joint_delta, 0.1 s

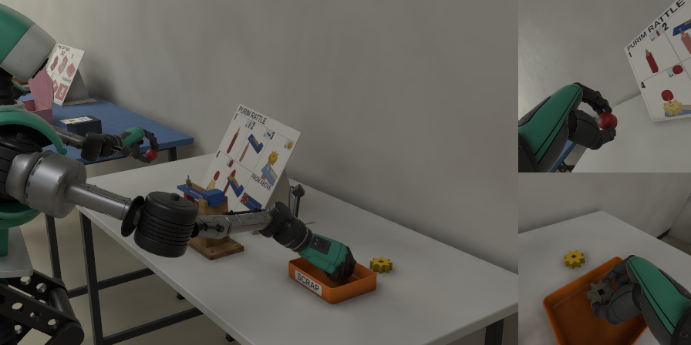R joints 76 39 -87 72 29 -48 119, 716 -231 789, 41 35 -84, 66 -75 1, 21, tips 15 22 124, 16 70 125, 6 45 62, -10 42 56, -22 42 51. L joints 104 101 -123 126 -20 -58 110, 490 490 913, 58 36 -73, -62 -38 -68, 24, tips 15 -27 124, 24 -66 126, 7 -67 125, -10 -43 56, -22 -42 51. Torso joints 218. Base. Camera -16 -1459 1484, 38 87 -31, 91 -41 -2

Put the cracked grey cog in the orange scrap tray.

R490493501489488507508485t500505499i500495499m500500500r500500500l500500500 L500500500500500500500485t502481495i498511497m499508497r500501501l500500500 B500500500
